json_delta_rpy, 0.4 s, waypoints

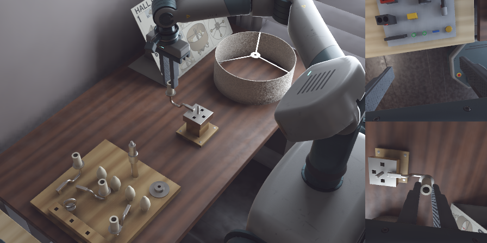R 650 -327 158, -1 -5 -100, 100 -3 -1, 21. L 388 489 358, 0 0 -100, 0 -100 0, 128. Base. Camera -60 542 1127, 42 -56 -71, -79 -61 0

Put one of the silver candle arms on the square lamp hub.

{"right": {"position": {"x": 1.0, "y": 0.4, "z": -3.2}, "rotation": {"roll": -0.3, "pitch": 0.2, "yaw": -0.1}, "grip": 0.00}, "left": {"position": {"x": -0.5, "y": 0.3, "z": 0.0}, "rotation": {"roll": 0.0, "pitch": -0.1, "yaw": 0.0}}, "base": {"forward": -0.1, "left": -0.4, "turn_left": 0.0}}
